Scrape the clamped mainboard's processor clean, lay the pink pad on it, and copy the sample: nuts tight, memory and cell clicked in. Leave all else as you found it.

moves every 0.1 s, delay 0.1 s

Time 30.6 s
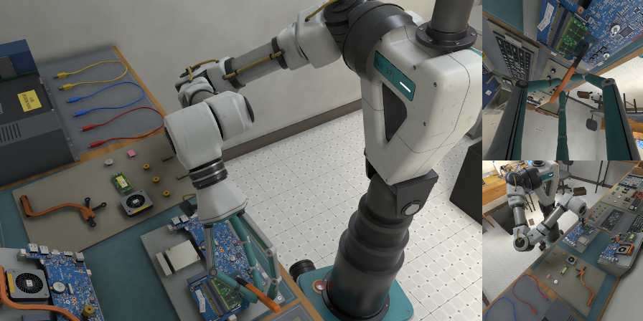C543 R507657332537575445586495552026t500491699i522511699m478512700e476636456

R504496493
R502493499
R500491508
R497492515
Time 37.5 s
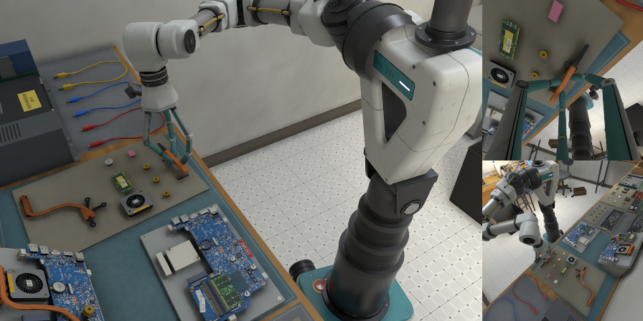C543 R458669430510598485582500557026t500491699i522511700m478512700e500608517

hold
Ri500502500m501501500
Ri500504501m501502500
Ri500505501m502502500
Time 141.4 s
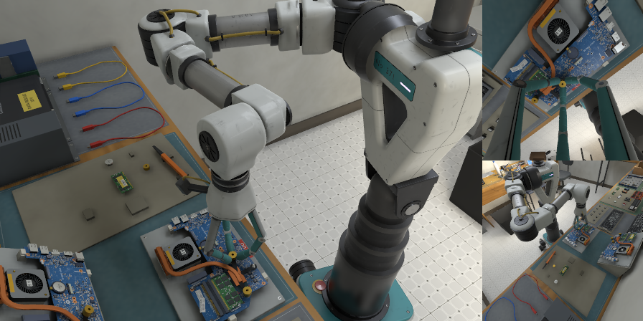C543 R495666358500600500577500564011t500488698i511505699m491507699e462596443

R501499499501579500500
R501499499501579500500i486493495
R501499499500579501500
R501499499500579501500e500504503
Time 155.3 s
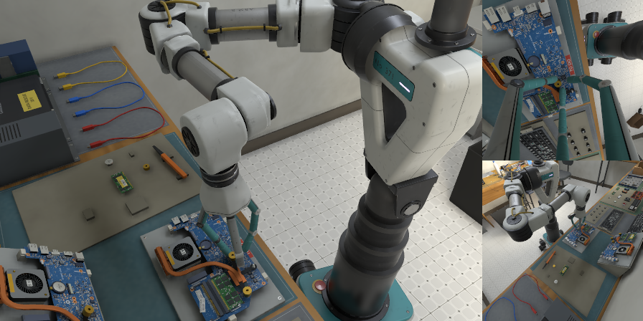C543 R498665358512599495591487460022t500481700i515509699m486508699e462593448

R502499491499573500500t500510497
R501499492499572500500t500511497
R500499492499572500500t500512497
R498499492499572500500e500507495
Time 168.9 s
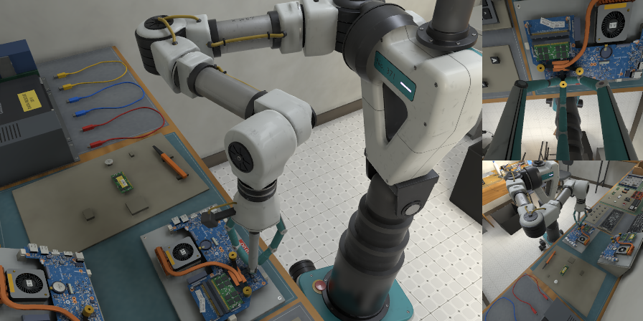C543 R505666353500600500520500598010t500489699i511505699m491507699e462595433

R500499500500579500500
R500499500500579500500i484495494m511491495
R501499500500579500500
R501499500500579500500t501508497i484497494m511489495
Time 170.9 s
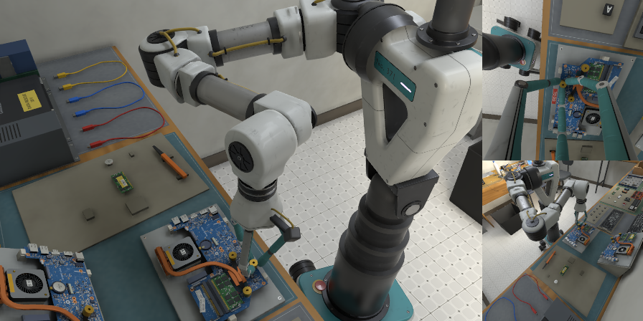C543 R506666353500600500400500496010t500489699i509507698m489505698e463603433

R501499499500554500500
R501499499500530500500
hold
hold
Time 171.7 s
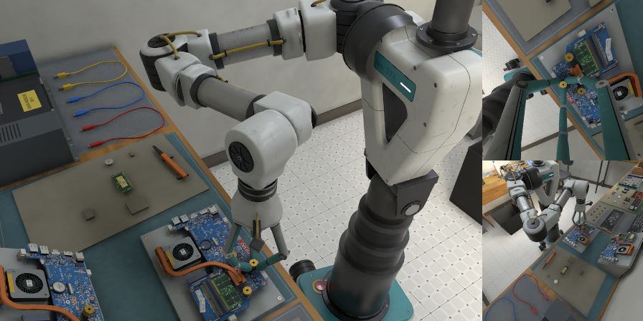C543 R506666353500600500415500553011t500489699i511505699m490507699e464605433

R501499500t500503499i494499498m504496498
R500498500500499500500t500501500i500499500m501501500
R500498500500485500500t500499500i501500500m500501500
R500498500500462500500t500499500i501500500m499501500
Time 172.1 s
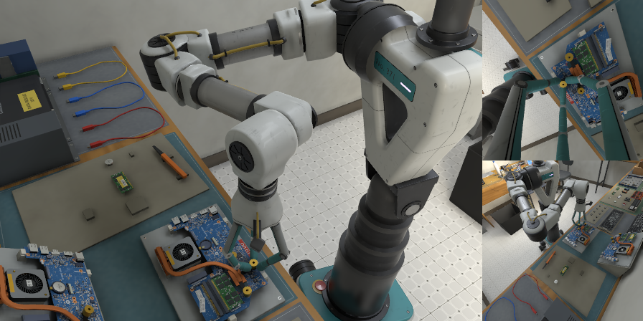C543 R506666353500600500414500551013t500488699i512506699m489507699e464604433

R500498499500440500500t500498500i502501500m498501500
R500499499500428500500t500498500m498502500
R501499499500423500500
R501499500501422500500t500498500m499500500
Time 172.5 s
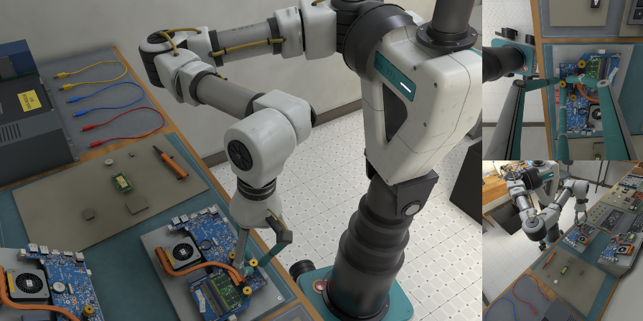C543 R505665353500600500401500490018t500486699i514507699m487509699e463603434

R501499500501421500500t500498500i500501500e498489501
R501499499500421500500m499499500
R501499499500421500500
R501499499500421500500
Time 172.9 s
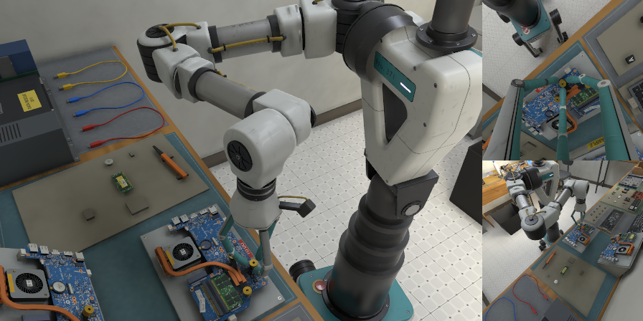C543 R505665353500600500446500416020t500484700i514507699m486508699e463600433

R501499500500421500500i501501500
R501500499500421500500
R501500499500421500500
R501500499500421501500
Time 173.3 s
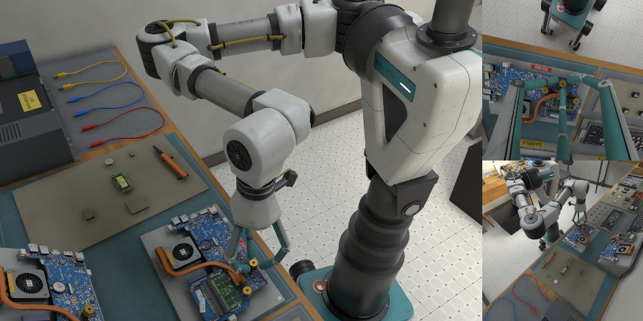C543 R505665353500600500531500405021t500483700i515508699m486508699e463598434

R502499499500421501500
R502499500500421501500e500491500
R501499500500421500500
R501499500501421500500
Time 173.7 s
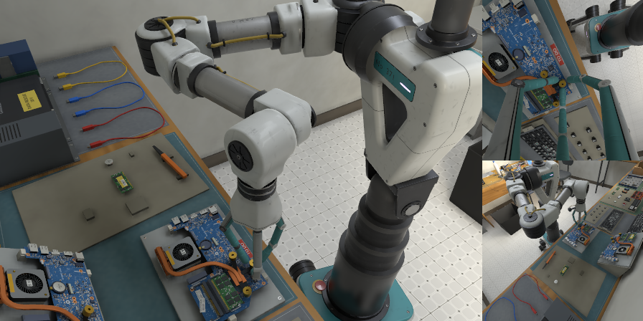C543 R505665353500600500594500465021t500483700i515508699m486508699e462596434

R501499499501421500500
R501499499500421500500
R501499499500421500500
R501499500500421500500
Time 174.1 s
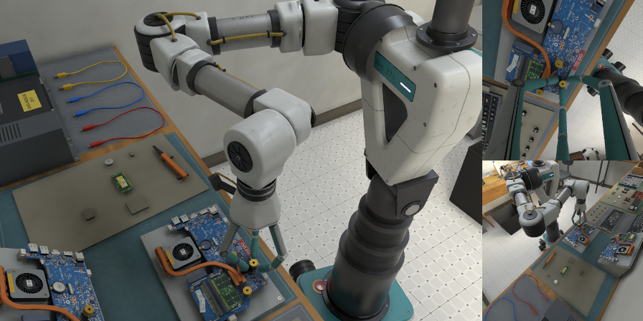C543 R505665353500600500591500542021t500483700i515508699m486508699e462594433

R501499500500421500500
R501499499500421500500
R501499499500421500500
R501499499500421500500e500493501
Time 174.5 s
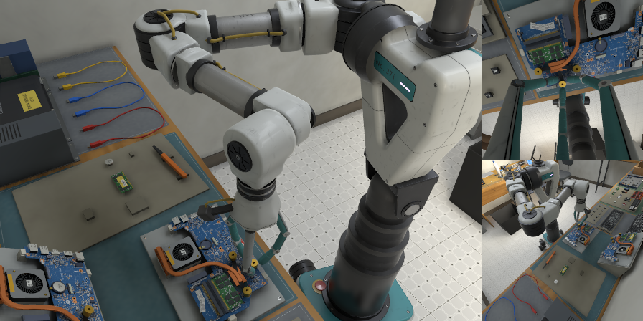C543 R505665353500600500524500597021t500483700i515508699m486508699e462592433

R502499500500435500500
R502499500500458500500
hold
hold
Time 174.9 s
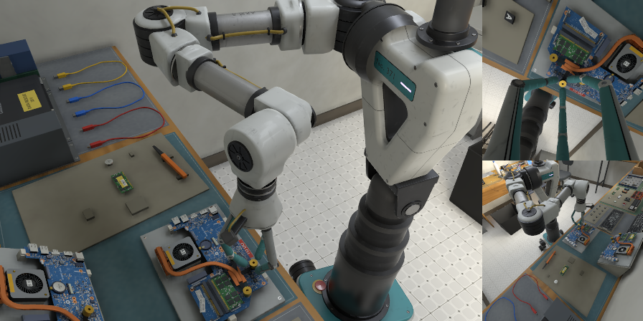C543 R505665353500600500449500586021t500483700i515508699m486508699e462590433

hold
hold
R501500499500501500500t500503500i498499500m501499500
Rt500505500i496498500m503498500
R501500499500502500500t500505500
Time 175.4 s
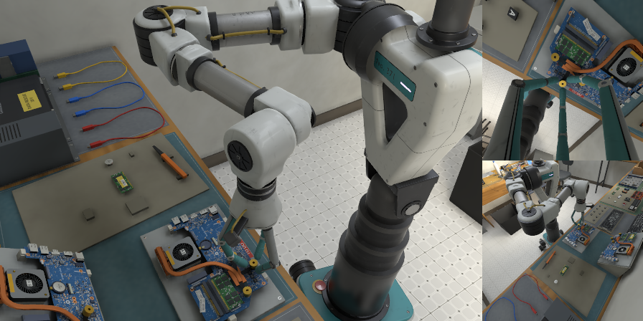C543 R505665353500600500446500584019t500485700i514508699m486508699e462590433

R501499499500506500500i496498500m503498500
R501499499500527500500t500503499i497498499m503498499
R501499500500550501500t500507497i492495497m508495497
R501500500500567501500t500508497i491495496m509494496
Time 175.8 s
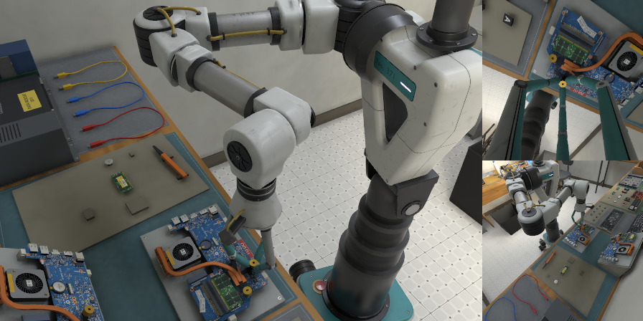C543 R505665353500600500454500589013t500488700i511506700m488507699e462591433

R501499500500575500500t500509497i489495496m510494496
R501499500500577500500t500510497i489495496m510494496
R501499500500578500500t500511496i487494495m512494496
R501499500500579500500t500512496i486493494m513493495
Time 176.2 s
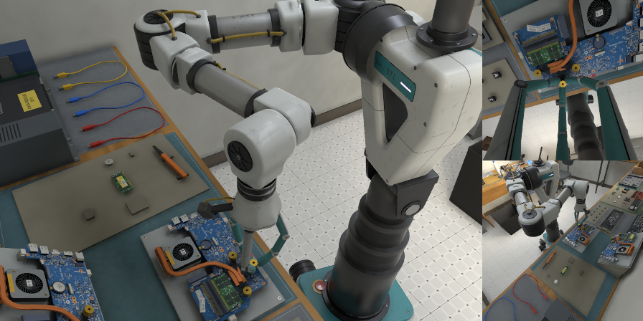C543 R505666353500600500542500591011t500489699i511506699m490505699e462593434

R501499500500579500500e500503502
R501499500500579500500
R501499500500579500500i486493495
R501499500500579500500
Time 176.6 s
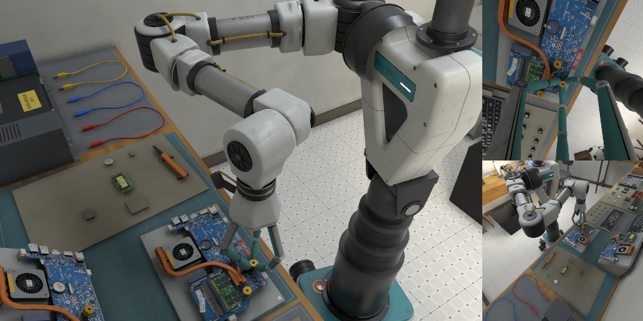C543 R505666353500600500597500525010t500489699i510506699m490505699e462594434

R502499500500579500500
R502499499500579500500
R502499499500579500500
R502499499500579500500
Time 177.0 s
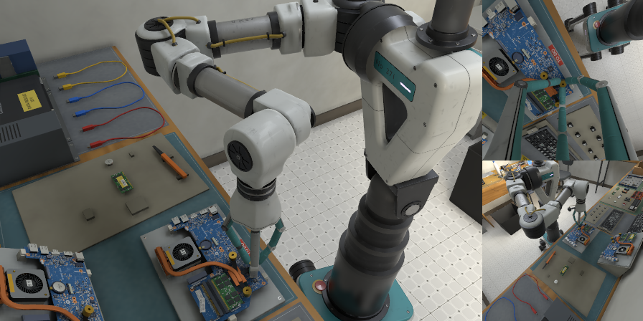C543 R505666353500600500580500440010t500489699i510506699m490505699e462596434

R502499499500579500500e500505501
R502499499500579500500
R502499499500578500500i486492494m514494495
R501499499500578500500
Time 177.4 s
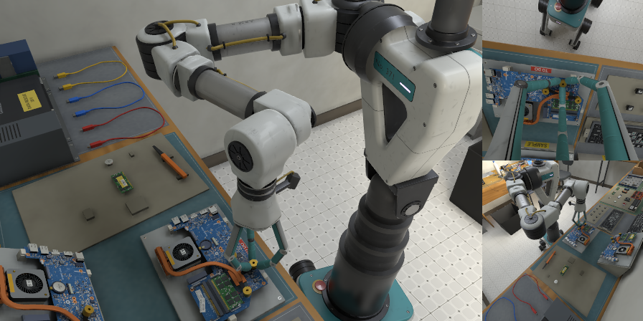C543 R505666353500600500503500400010t500489699i510506699m490505699e463598433

R501499499500579500500
R501499499500579500500
R501499499499579500500
R501499498499579500500
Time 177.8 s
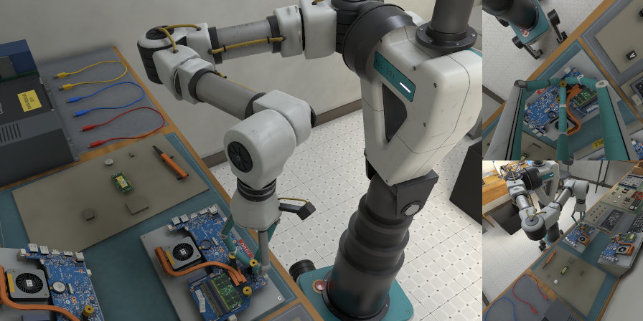C543 R505666353500600500424500435010t500489699i511506699m490506699e463601433

R501499499500579500500
R501499499500579500500e502506500
R500499499500575501500
R500499499500554501500
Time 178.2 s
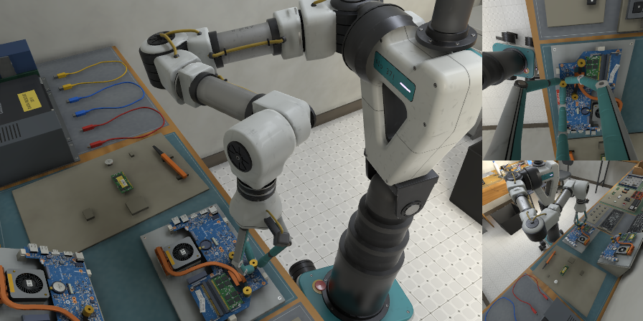C543 R505666353500600500402500518010t500489699i511506699m490506699e463604433

R500499499500530500500
R500499499500512500500
hold
hold
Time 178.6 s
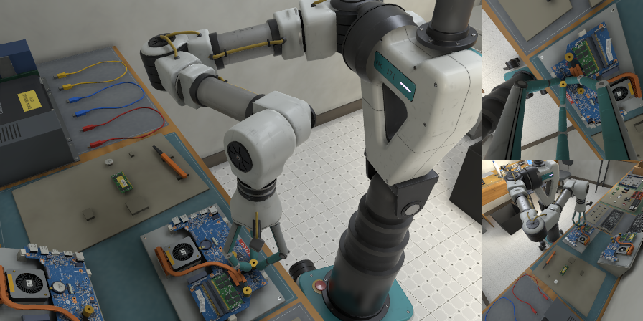C543 R505666353500600500415500552010t500489699i511506699m490506699e464605433

hold
Rt500505498i492496497m507496497
R500499499500494501500t500499500i500500501m501500500
R500499499500473501500i501500500m499501500
R501499499500450500500t500499500i502501500m499501500
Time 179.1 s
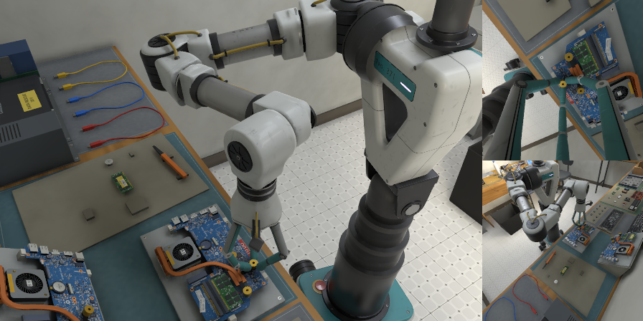C543 R505666353500600500415500552011t500489699i511506699m490506699e464605433

R501499499500432500500t500499500m499501500
R501499500501425500500t500498500i502501500m499501500
R501499500500422500500
R501499500500421500500
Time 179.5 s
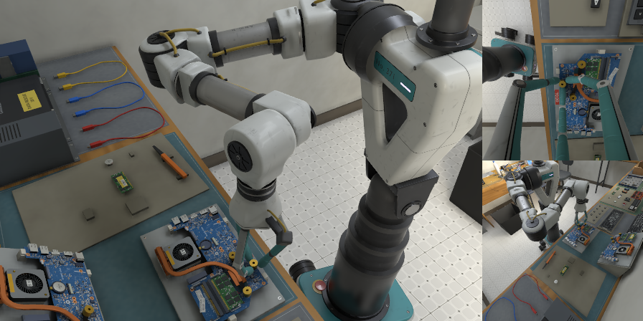C543 R505666353500600500401500490016t500486699i513507699m488507699e463603433

R501499500500421500500t500499500
R501499500500421500500t500498500i501501500m499501500
R502499499501421500500e498490502
R502500499501421500500
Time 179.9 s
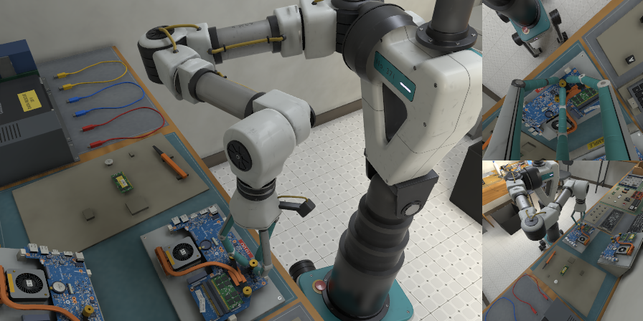C543 R505666353500600500446500416019t500484699i514507699m487508699e463600434

R501500499500421500500
R501500499500421500500
R501499500500421500500
R501499500500421501500
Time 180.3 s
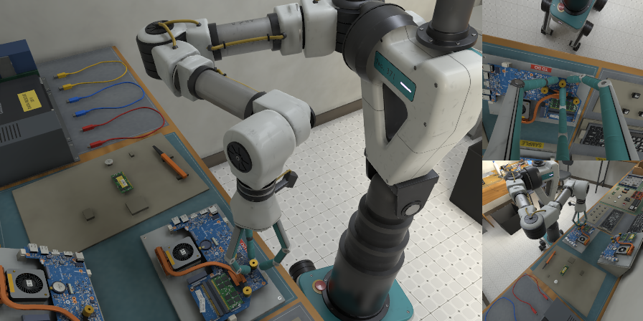C543 R505666353500600500532500405021t500483699i515508699m486508699e463598434

R501499499500421501500
R501499499500421500500
R501499499500421500500
R501499499500421500500
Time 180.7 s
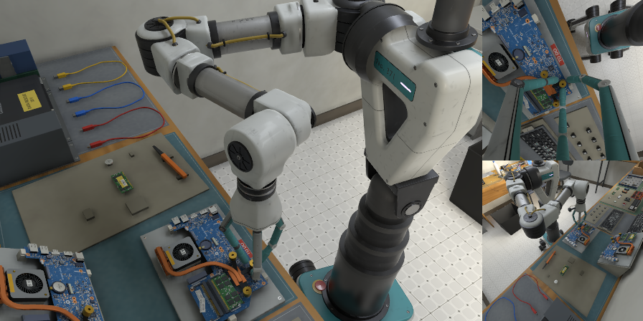C543 R505666353500600500594500465021t500483699i515508699m486508699e462596434

R501499500500421500500e499491502
R501499500500421500500
R501499500500421501500
R501499499500421501500
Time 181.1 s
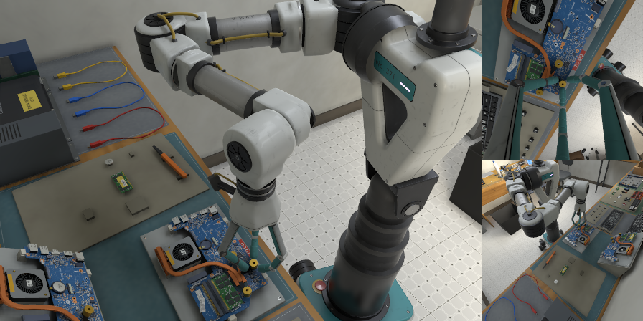C543 R505666353500600500586500552021t500483699i515508699m486508699e462593434

R502499499500421500500
R502499499500421500500
R501499500500421500500
R501499500500425500500
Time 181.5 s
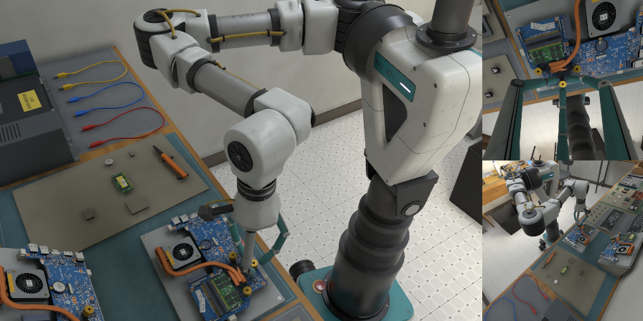C543 R505666353500600500513500599021t500483699i515508699m486508699e462592433

R501499500500446500500
hold
hold
hold
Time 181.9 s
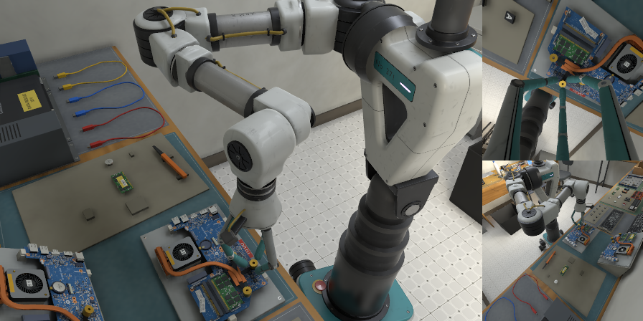C543 R505666353500600500449500586021t500483699i515508699m486508699e462591434

hold
hold
R501500499t500504500i496498500m504498500
R501500499500501501500
Rt500504500i496498500m504498500
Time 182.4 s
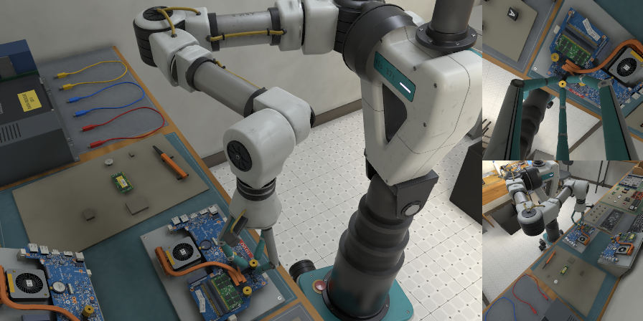C543 R505666353500600500447500585019t500484699i514508699m486508699e462591434

R501500499500506500500i497499499m502498499
R501499499500526500500t500505498i493496497m507495497
R501499500500550500500t500509497i488493495m512492495
R501499500500567500500e500502502
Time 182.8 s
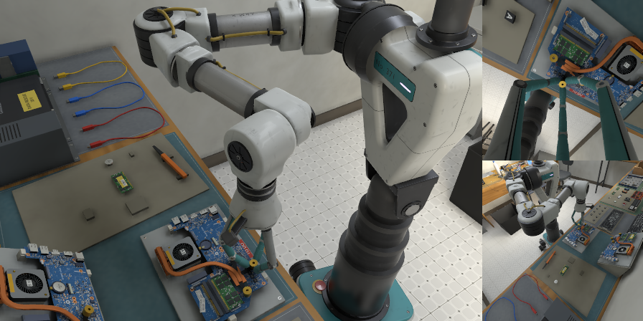C543 R505666353500600500454500589013t500487699i511506699m489507699e462591434

R501499499500575500500t500508497
R501499499500578500500t500509497
R501499499500579500500t500510496i488493495m512491494
R501499499500579500500
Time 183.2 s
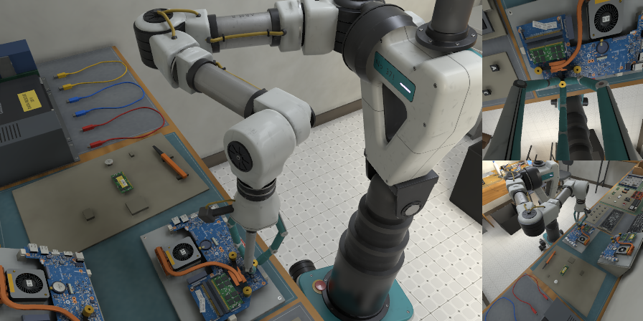C543 R505666353500600500520500598011t500488699i510505699m490507699e462592434

R501499499500579500500
R501499499500579500500t500509497m511490495
R501499499500579500500
R501499499500579500500
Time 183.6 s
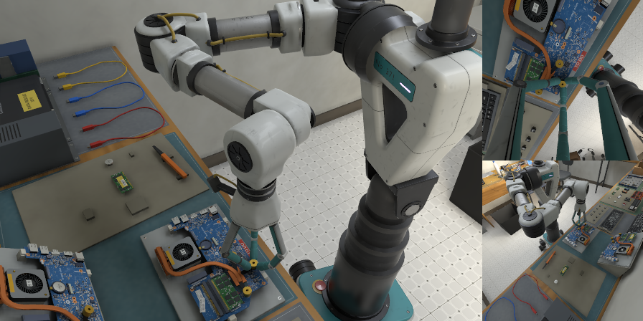C543 R505666353500600500594500535010t500489698i510506699m491507698e462594434

R501499499500578500500e500503502
R501499499500578500500
R501499499500579500500
R501499500500579500500
